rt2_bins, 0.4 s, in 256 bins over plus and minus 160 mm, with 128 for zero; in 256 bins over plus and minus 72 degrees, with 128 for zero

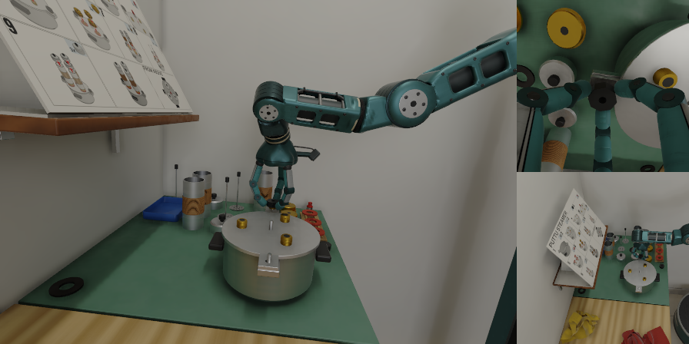R 605 -50 129, 0 0 -100, 38 92 0, 29, tips 0 -23 152, 20 12 152, -19 11 153. Base. Camera 632 569 341, 2 -97 -22, -100 -4 7

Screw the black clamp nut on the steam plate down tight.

0 128 129 128 129 128 206 191 128 126 128 130 129 128 126 129 128 128 128 128
